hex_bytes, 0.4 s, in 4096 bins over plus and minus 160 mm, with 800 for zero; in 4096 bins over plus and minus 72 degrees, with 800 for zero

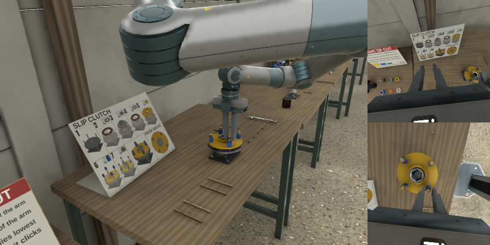R 162 503 1019, 1 100 0, 79 -1 -61, 22. L -111 161 818, -39 88 28, 58 0 82, 28. Base. Camera 628, -2 39 92, 100 5 0

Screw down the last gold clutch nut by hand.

8008068018088034E2D3C800800800800800800C84800800800
